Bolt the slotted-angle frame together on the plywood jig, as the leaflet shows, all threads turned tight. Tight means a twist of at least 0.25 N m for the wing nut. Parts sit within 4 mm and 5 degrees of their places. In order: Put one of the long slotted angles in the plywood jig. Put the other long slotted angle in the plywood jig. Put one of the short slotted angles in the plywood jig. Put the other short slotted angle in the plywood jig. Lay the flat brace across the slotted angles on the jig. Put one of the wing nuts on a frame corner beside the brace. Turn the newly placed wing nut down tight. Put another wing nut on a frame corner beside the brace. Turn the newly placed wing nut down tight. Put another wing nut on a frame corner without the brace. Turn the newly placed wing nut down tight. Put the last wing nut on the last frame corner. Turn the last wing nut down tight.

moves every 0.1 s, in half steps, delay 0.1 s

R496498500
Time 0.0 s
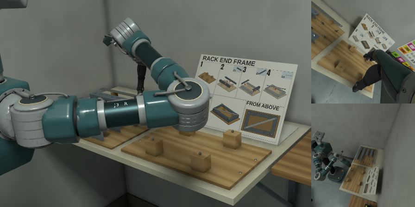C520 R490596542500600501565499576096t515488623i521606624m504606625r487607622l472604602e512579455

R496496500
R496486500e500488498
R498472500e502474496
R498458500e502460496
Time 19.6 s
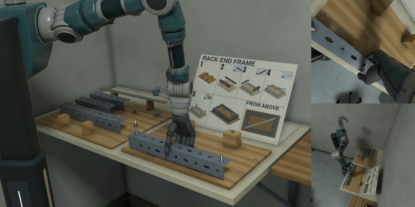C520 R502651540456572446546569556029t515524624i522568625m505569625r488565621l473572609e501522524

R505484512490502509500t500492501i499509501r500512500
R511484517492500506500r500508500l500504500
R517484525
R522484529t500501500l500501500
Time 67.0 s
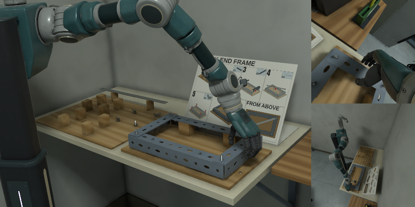C520 R559647530484595525574529440056t515509625i521580626m503580626r487581621l473583610e498528515

R498472500t500503500
R498458500
R498450502m501500500e481482479
R496454502
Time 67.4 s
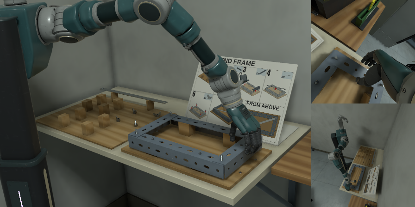C520 R560642530484595525574528440052t515513625i521580626m503580626r487581622l473583610e496525514

R498464502
R498478504
R498490504
hold
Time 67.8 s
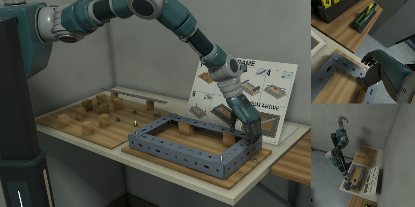C520 R560634529484595525574528439052t515513625i521580626m504580626r487581622l473583610e493522511

hold
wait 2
Rt500498500i499504500m500495498r500499500
Rt500490501i497512501m500479487r501485495l501494500
Rt500481500i495520499m501466468r501469479l503473492
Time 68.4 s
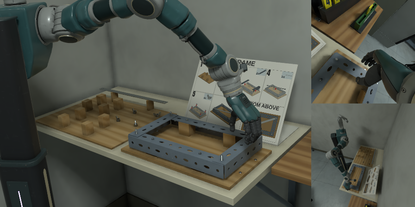C520 R560634530484595525574528440052t515512625i521582626m504577624r487580621l473583610e493521510

Rt500478498i495518498m502470460r502462456l506458473
Ri497514497m502484467r502476453l505465455
Rt500492498r501491468l503484459
Rm500498493r501499487l501497480
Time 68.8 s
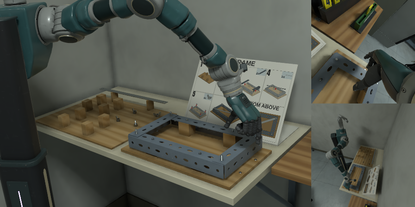C520 R560634530484595525574528440069t515490623i516605624m506543582r490540574l479538574e493521510

Rm500500495r500500496
Rm500501496r500500498l500500498
R496494502t500508502i499497501l500501497
R494472508500498500500t500514502i499492502m500501499
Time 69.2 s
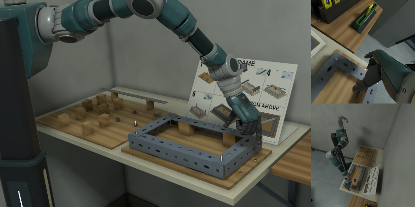C520 R560634530484595525574528440071t515488623i516606624m506543575r490540567l479538562e493521510

R487450519500496500500t500515500i499489502
R467454550498488498500t500512496i500488501e486474495
R449472585496478498500t500509490i500489495
R438488608496472498500t501511484i500490491
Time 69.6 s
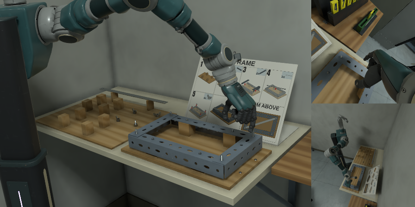C520 R555626536483596523578527444047t515506622i515592626m506544575r490540566l479539560e490516509

R434496614496470496500t501509486i501489484e511494517
R430500616496468496500t501511491i501490486e515508515
R430500614496468496500t500504496i502490491e521514519
R430500614498470496500t500503499i500497497e527520525
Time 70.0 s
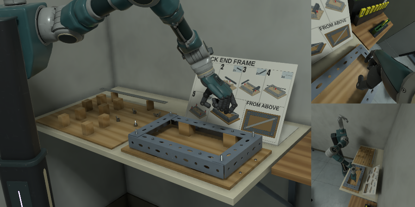C520 R541625559482597515590523462027t516518607i516577609m506544575r490540566l479539560e491514512

R430500614498470496500t500502500i500496500e532526530
R430500614498470496500t500503500i500497499m500500499r500500499l500500499e536532538
R430500614498468496500t500501500i500498500m500500499r501500500e538538542
R430500614498468494500t500501499i500497499r500500499
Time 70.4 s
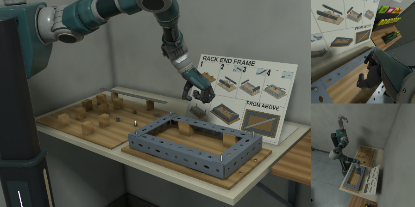C520 R527624583482598509596519482022t516521606i517572607m506544574r490540566l479539560e497519518

R430498614498470494500t501506498i501493498m500500497r500500498l500500498
R430498612498470494500t500499500i500499500m500500501r499500500l500500501
R428500612498468496500t500499501i499502501r500500501l500500501
R428500612500468496500m500500502
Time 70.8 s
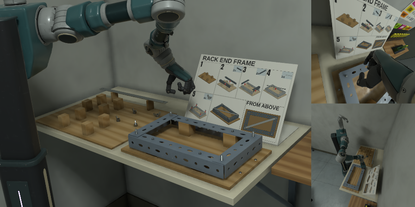C520 R512624606485599503599515504018t517523606i517569607m506544573r490540565l478539559e506529531

R430500612500470494500
R430500610500470494500i500501500
R430500610500470494500
R430498610502470494500
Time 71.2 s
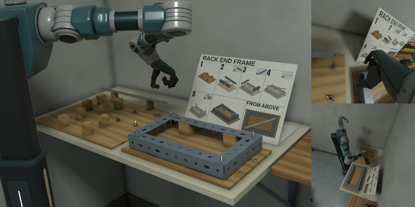C520 R498624630488599500596511526021t516522607i517572608m506544574r490540566l478539560e512544549

R428498610502468494500e495558598
R428498610502468494500e488546603
R430498610502468494500e480544601
R430498608502470494500e471544598
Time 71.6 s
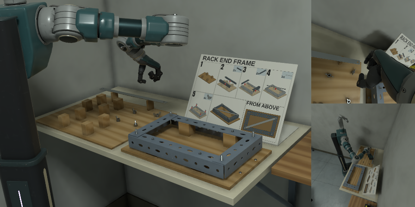C520 R483624653493600498588507548021t516522607i517572608m506544574r490540566l478539560e511557571

R430498608504470494500e465538594
R430498606504470494500e461526592
R432498602504470496500
R439500590504474496500
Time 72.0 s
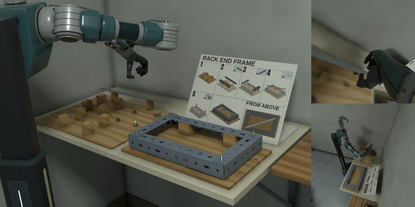C520 R469624676498600498575503566021t516522607i517572608m506544574r490540566l478539560e503565593

R452504573504478496500
R470514544504486498500
R487522517
R496516502
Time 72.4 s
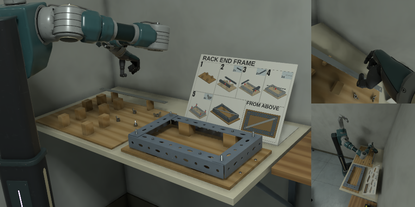C520 R461626690500600499566500575021t516522607i517572608m506544574r490540566l478539560e496567605

hold
R498500498
hold
hold
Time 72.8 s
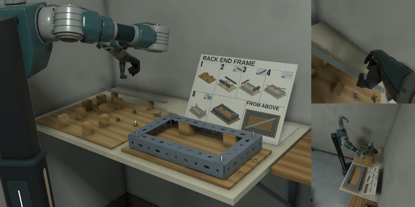C520 R461627690500600500566500575021t516522607i517572608m506544574r490540566l478539560e495569605

R498498498
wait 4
R498498496
R498498494
hold
hold
hold
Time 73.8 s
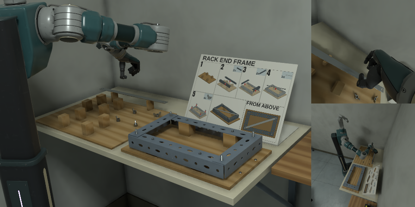C520 R461627690500600500566500575021t516522607i517572608m506544574r490540566l478539560e495568605

R498528498
R496558498
R496578498
R498578498
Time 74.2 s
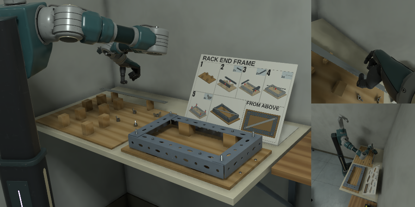C520 R460635690500600500566500575021t516522607i517572608m506544574r490540566l478539560e494571605

R498566498500498500500
R498548498
R496536498
R496528496
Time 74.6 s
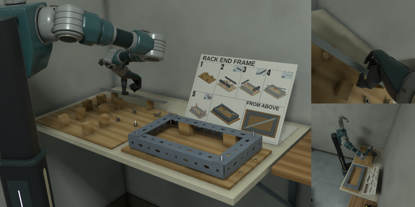C520 R461648690500600499565501576021t516522607i517572608m506544574r490540566l478539560e492576605

R498516498
hold
hold
Rt500503500i500497500
Rt501508500i501492500
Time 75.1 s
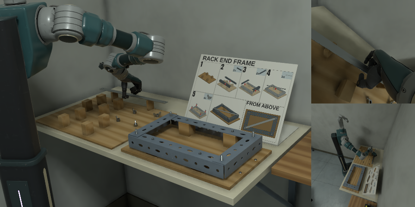C520 R460652690500600500565501576021t516522607i517572608m506544574r490540566l478539560e491578606

Rt501508500i501496500
Rt500502499i500498499m500500499r500500499l501500499
Rt500503498i500497498m500500497r500500497l501500497
Rt501505497i501494497
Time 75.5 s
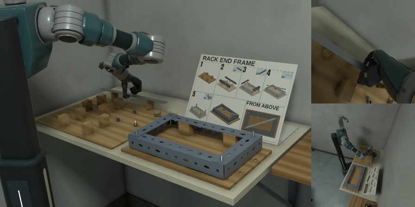C520 R460651690500600500565501576012t517528607i517567608m506544574r490540566l479539560e491578605

Rm500500497r500500497l501500497
Rt501506498i501493498m500500497r500500497l501500497
Rm500500497
Rm500500497r500500497l500500498
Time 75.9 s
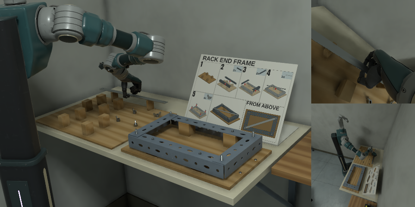C520 R460651690500600500565501576010t518530605i518565606m506544570r490540562l479539556e491578605

Rt500506498i501493498m500500497r500500497l500500498
Rm500500497l500500498
Rm500500497r500501498l500501498
hold
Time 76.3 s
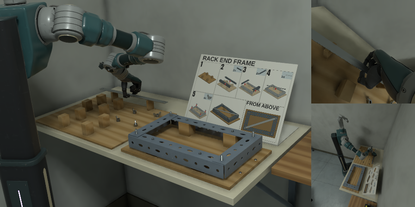C520 R460651690500600500565500576009t517530605i518565607m506544566r491540559l479539553e491578605

Rm500501498
R498496498m500501498r499501499l500501499
R496486496
R492472492
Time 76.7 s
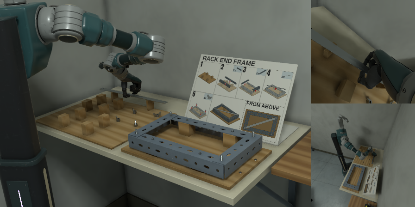C520 R460651690500600499565501576010t517530605i518565607m506545563r490541557l479541552e491578605

R483454483t501507498i501492497r500502499l500501499
R474440469502502500500
R469434446500514498500t501505498i501495498
R470438424500530498500t500504499i500497499m500500502r500500502l501499502
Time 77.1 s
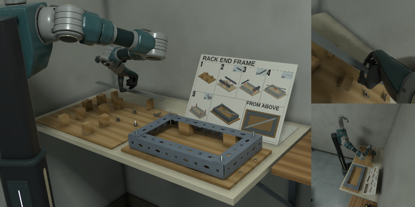C520 R457641685500600500567500575009t517530607i518563607m506545563r490543556l478542551e493575604

R479460409500546500500t500504498m500499503r500499503l501499503
R489484402498558500500e502506492
R495496402498564498500m500499503r500499502l500500502e500494504
R497496402498566498500e503482510
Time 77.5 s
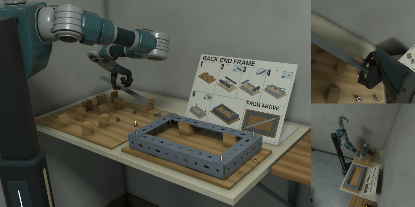C520 R454634666500600500588500547009t517530607i518564608m506544566r490542559l479541553e495575602

R497496402498566498500e507476510
R497496402498564500500e506474508
R496496400498564500500e506476504
R496496400498566498500e508476502
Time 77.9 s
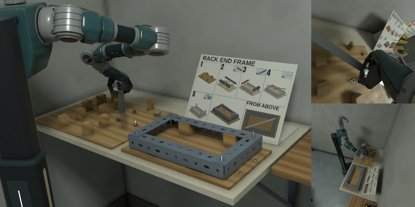C520 R453634646499600500600501503009t517530607i518564608m506544567r490541560l478541554e496571603

R498496400496566498500e512474495
R501494402496566500500e519466487
R508494399498566500500e528472466
R518496397498566500500e535484440
